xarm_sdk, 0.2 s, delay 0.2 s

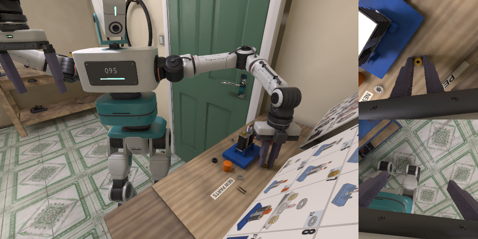R 304 -165 1158, 0 0 -100, 0 -100 0, 128. L 312 595 871, 0 0 -100, 3 100 0, 20. Camera 784 307 1309, -88 -6 -48, -5 100 -2
right.set_servo_cartesian([304.3, -165.3, 1157.7, -179.8, 0.2, -0.1])
right.set_gripper_position(850)
left.set_servo_cartesian([312.1, 595.2, 870.6, 179.9, 0.1, 178.4])
left.set_gripper_position(136)

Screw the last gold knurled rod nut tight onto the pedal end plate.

right.set_servo_cartesian([304.2, -165.4, 1157.7, -179.8, 0.2, -0.1])
left.set_servo_cartesian([312.2, 595.2, 867.3, 179.9, 0.1, 178.4])
left.set_gripper_position(3)
